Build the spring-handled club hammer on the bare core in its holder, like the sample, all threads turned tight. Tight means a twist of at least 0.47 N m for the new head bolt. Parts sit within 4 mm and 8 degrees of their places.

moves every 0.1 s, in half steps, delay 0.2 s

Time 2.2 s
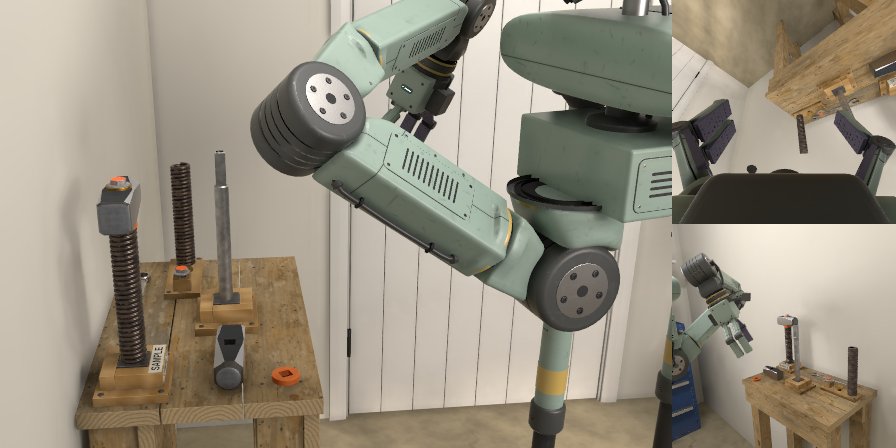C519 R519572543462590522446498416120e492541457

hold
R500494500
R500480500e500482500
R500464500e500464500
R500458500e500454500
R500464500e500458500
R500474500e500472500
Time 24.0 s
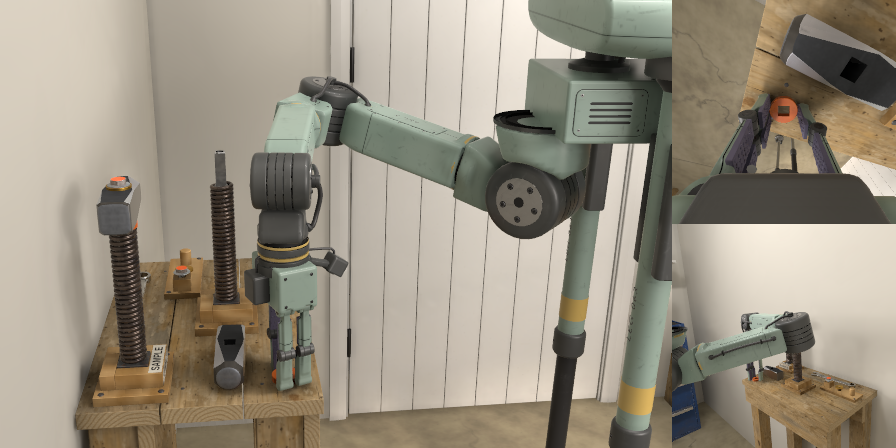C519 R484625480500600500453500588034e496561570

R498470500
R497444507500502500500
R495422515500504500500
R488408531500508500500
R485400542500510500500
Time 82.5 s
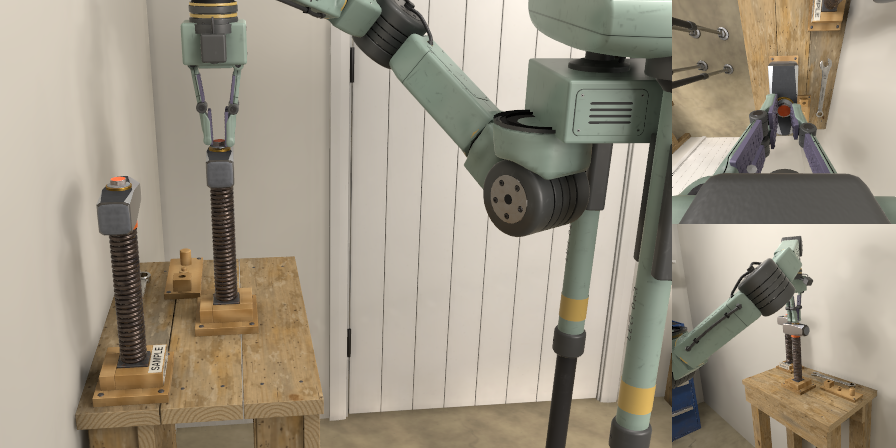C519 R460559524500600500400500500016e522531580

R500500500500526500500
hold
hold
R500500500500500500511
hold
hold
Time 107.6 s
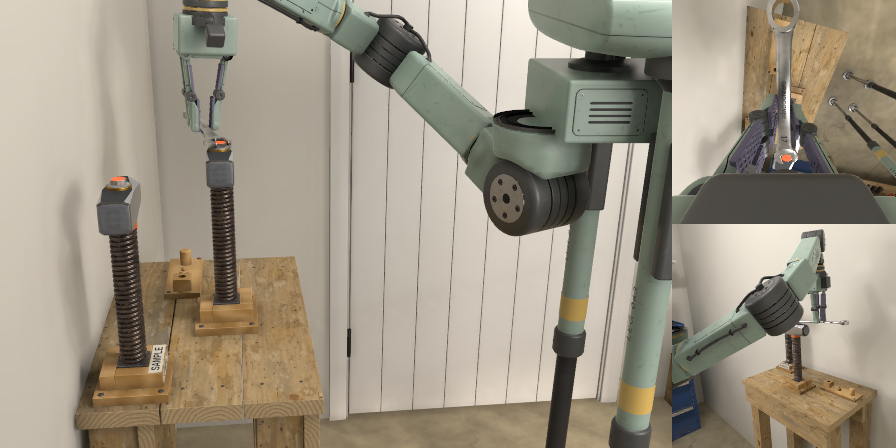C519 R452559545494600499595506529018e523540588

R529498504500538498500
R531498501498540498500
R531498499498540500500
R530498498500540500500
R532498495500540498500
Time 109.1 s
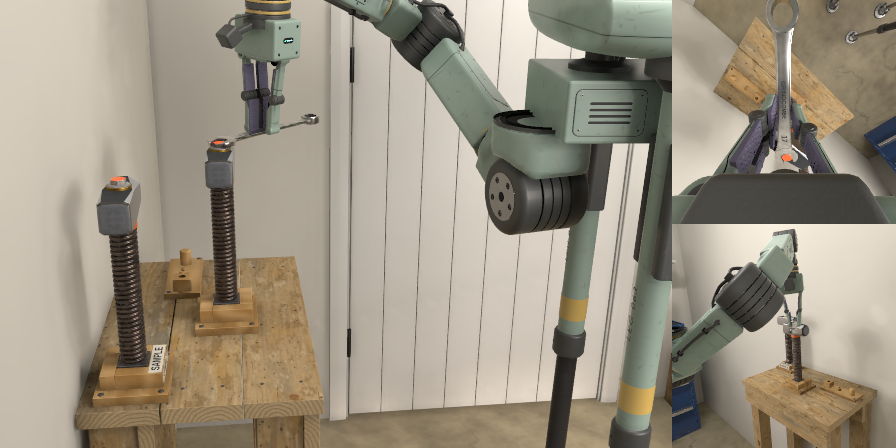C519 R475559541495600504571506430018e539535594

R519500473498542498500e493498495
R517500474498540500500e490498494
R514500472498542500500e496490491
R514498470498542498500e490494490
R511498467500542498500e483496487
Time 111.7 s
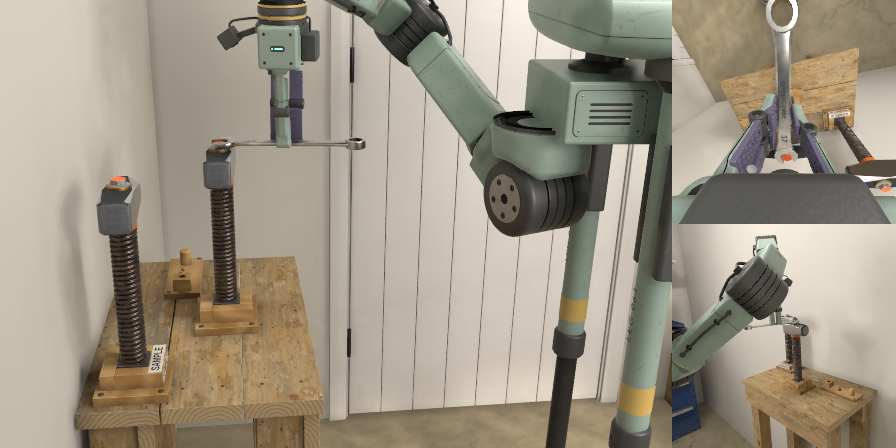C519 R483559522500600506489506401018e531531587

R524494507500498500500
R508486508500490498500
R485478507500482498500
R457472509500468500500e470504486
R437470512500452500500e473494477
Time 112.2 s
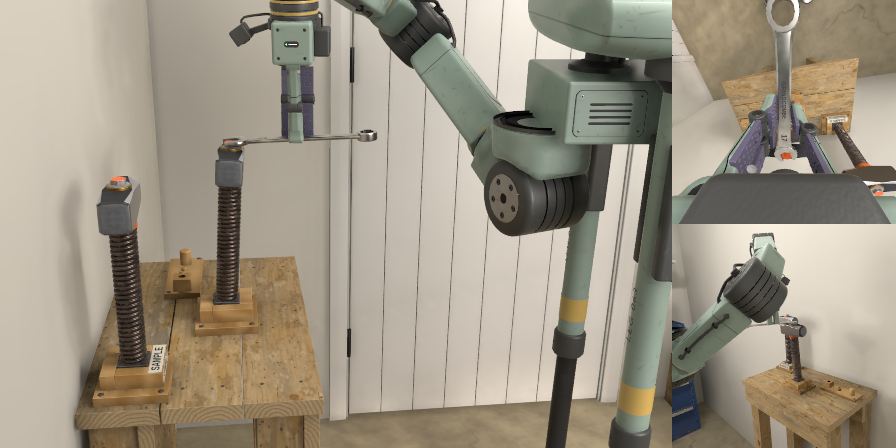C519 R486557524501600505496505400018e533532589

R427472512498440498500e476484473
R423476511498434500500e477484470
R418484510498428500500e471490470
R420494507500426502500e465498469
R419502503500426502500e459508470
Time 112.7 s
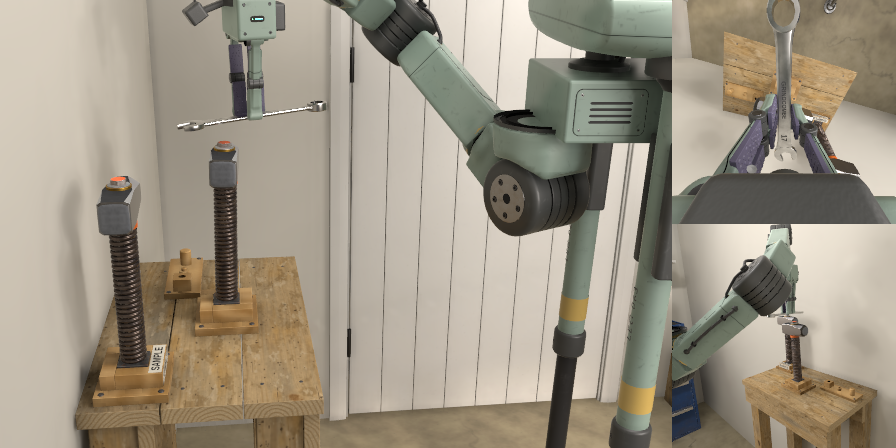C519 R469550527500600504543503410018e526530583

R420512499498428502500e455516471
R421526495498432502500e451526474
R423542492500434502500
R435564494500444502500
R448584497498452502500
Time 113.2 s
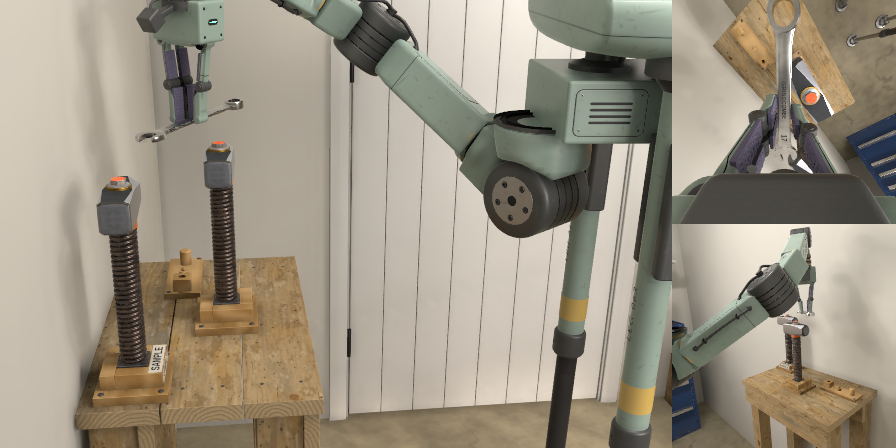C519 R448553527498600502588503453018e514533575

R464600502499462504500
R475606506499470504500
R478610511500474502500
R476606513500478500500
R475604516498482502500e503534522
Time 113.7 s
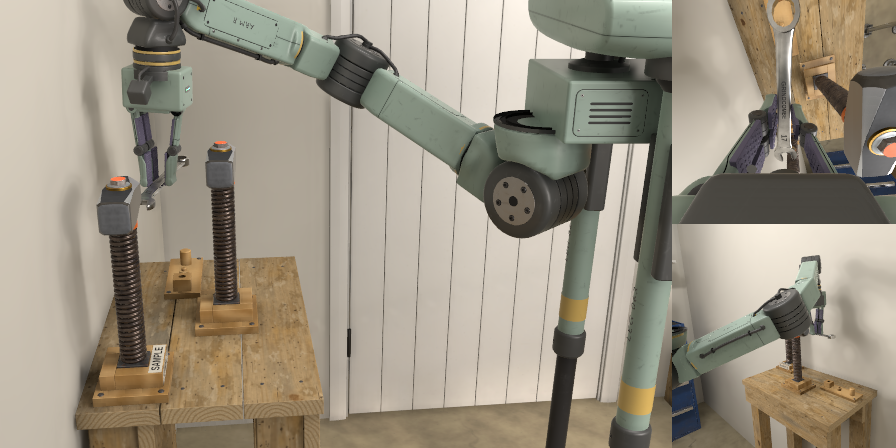C519 R437578527495600501599505489018e507547578

R471602517498484502500e504528518
R463600520498484502500
R457600520500486502500
R461594519500488502500
R470578513500492502500
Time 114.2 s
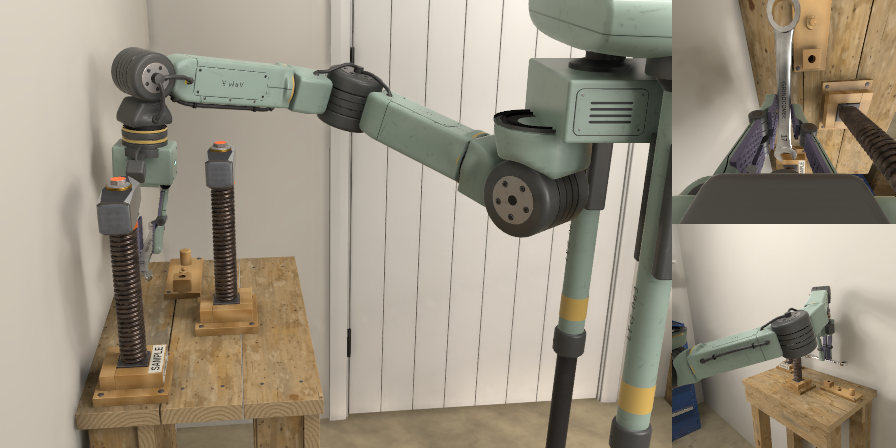C519 R429605532495600499600506505018e506559582

R485556507
R495536503500498500500
R500516500
R500504500
hold
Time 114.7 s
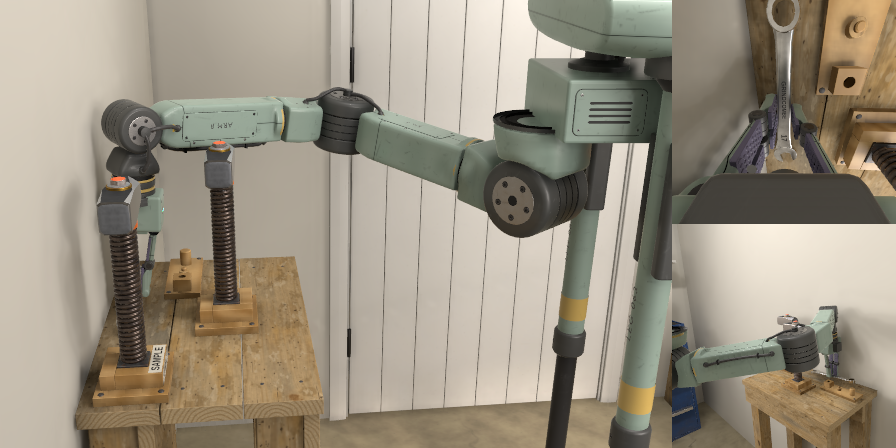C519 R424622534494600499599506511018e504568582

hold
R500502500
R500506500
R500510500
R500510500500500500512
hold
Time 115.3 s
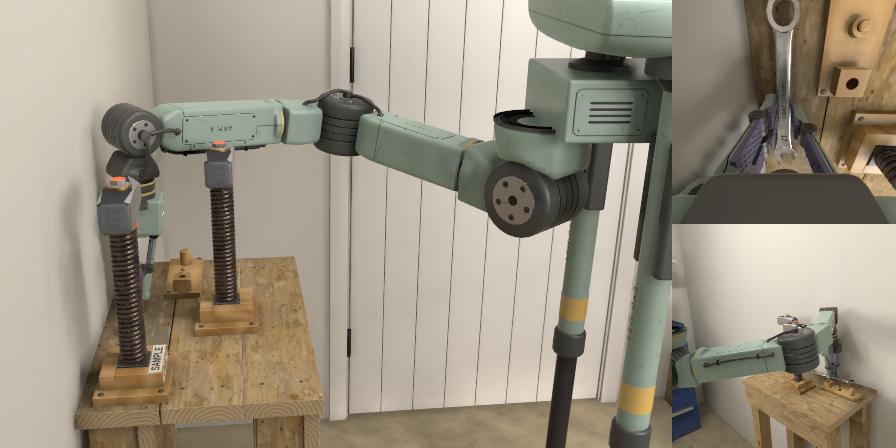C519 R424623534494600499599506511018e504569583

R500502500
hold
hold
hold
R500488500
R502474502
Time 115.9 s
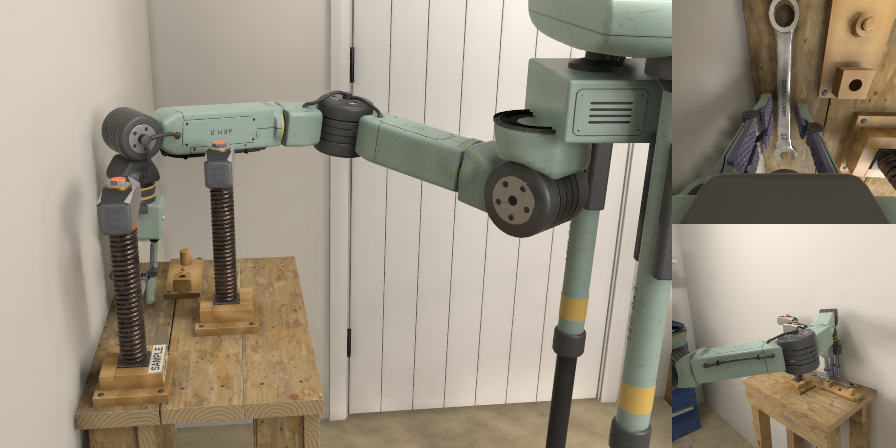C519 R424624534494600499599506511030e504570583

R507454505501500504503
R512436510499500506500
R521420522501500512500
R527412537502500518503
R521406549503500524500
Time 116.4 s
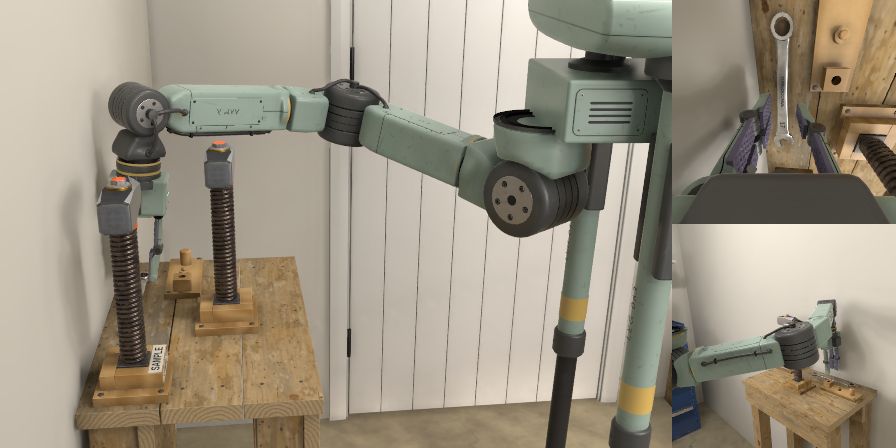C519 R425613536491600499599509511033e506565584

R510406553502500526509
R508408547501500524500
R515406542502502526514
R528404533502504528500
R537402529502504528512
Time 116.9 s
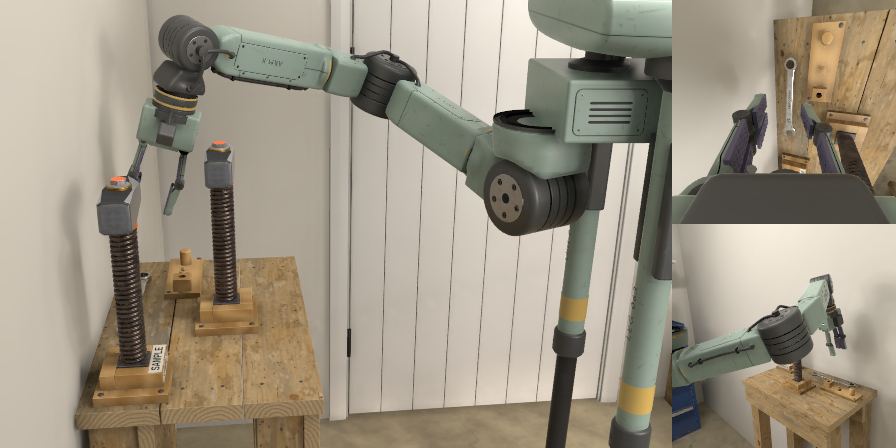C519 R430589548469595501595531511045e521555594

R540406524502500526500e565482527
R542408524504498526500e562488523
R538418522504498520500
R533428521503500514500
R522450516
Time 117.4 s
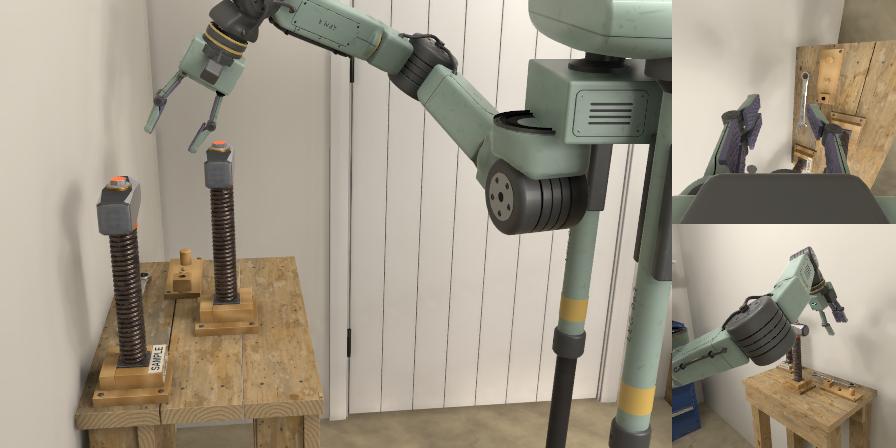C519 R440563555446584504584553511060e538549601

R512470510
R505486505500498500500
hold
R500500500500500500500
hold
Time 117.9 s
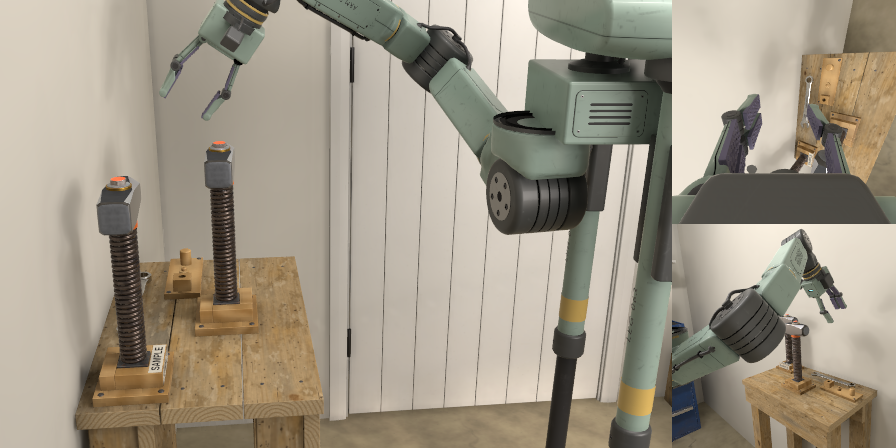C519 R445554558443582504582557512060e544546602

hold
hold
hold
hold
hold
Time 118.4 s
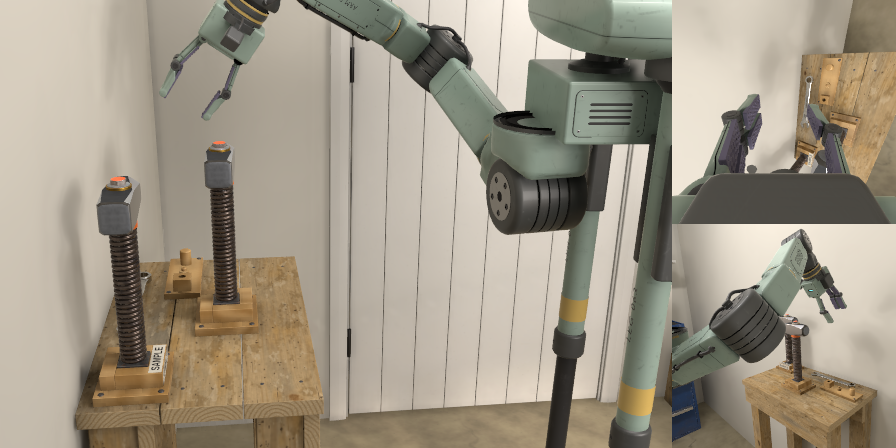C519 R444554558443582504582556512060e544546602

hold
hold
hold
hold
hold
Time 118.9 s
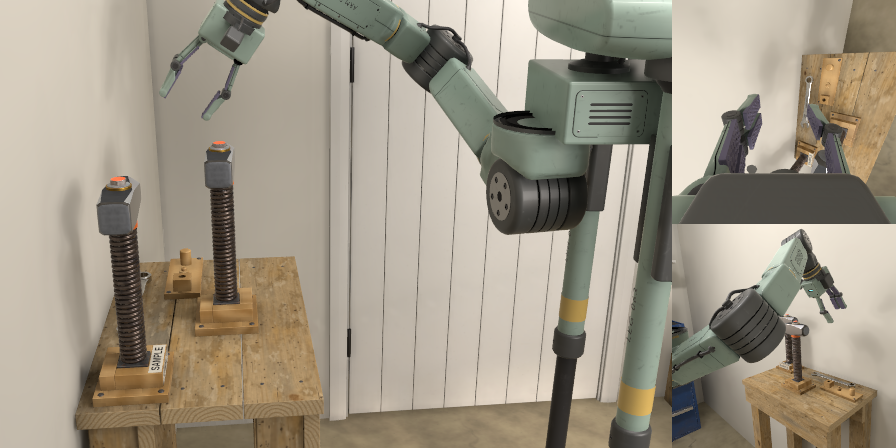C519 R444554558443582504582556512060e544546602

done
